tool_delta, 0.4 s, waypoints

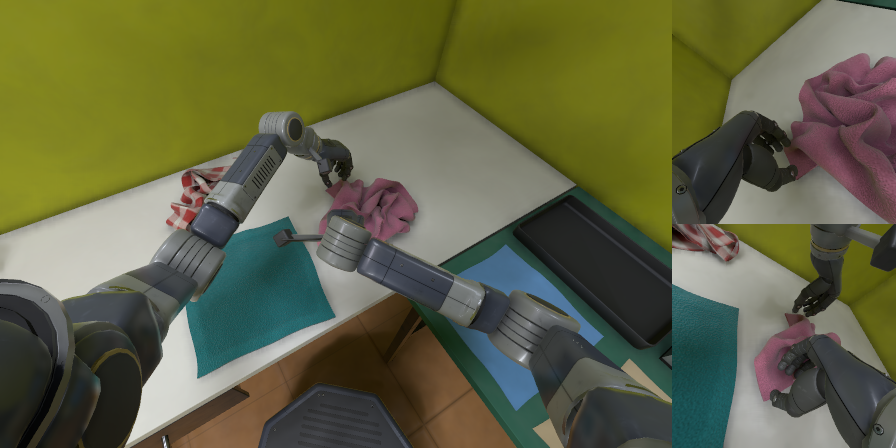R 2 595 360, 0 100 3, 4 -3 100, 30, tips 15 24 124, 21 69 125, 4 70 125, -13 70 122, -28 72 109. L 1 584 550, 3 100 2, -80 3 -60, 28, tips 15 -25 125, 21 -68 126, 4 -69 125, -13 -69 121, -27 -71 109. Base. Head 10 55. Camera 1409, 0 82 57, 100 0 0

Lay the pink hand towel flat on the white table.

R501504516500500500501t500500500i500500500m500500500l500501500 L500496527500500501499t500500500i500500500m500501499r500500500l500501500 B500500500 E500500
